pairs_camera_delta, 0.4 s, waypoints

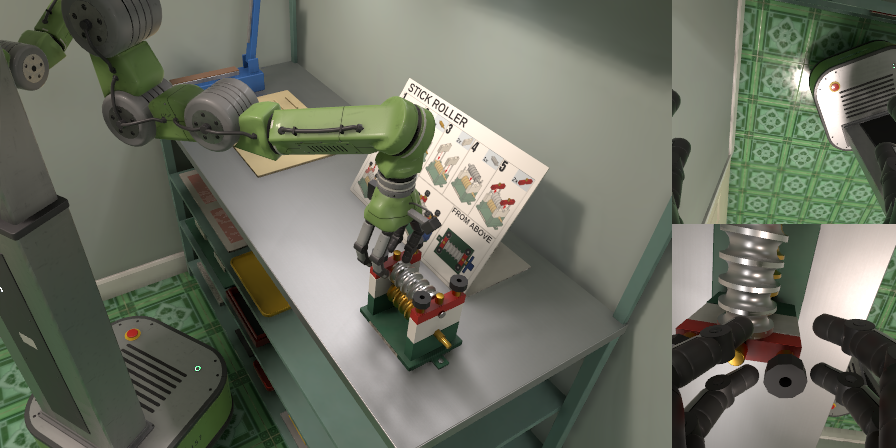R 89 58 956, -2 77 64, -74 42 -53, 37, tips 19 -27 147, 18 26 147, -18 26 147, -18 -26 146. L -595 -401 1496, -2 77 63, 63 50 -60, 126, tips 18 74 147, 18 -74 147, -18 -74 147, -18 74 147. Base. Camera 809, 2 -77 -63

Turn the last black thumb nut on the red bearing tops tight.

R: position x=+0 y=+0 z=+0 rotation rx=-0.3 ry=-0.1 rz=-0.2 grip=-8 thumb thumb_x=+0 thumb_y=+5 thumb_z=+0 index index_x=+0 index_y=-5 index_z=+0 middle middle_x=+0 middle_y=-5 middle_z=+0 ring ring_x=+0 ring_y=+4 ring_z=+0 | L: position x=+0 y=+0 z=+0 | base forward=+0 left=+0 turn_left=+0.0
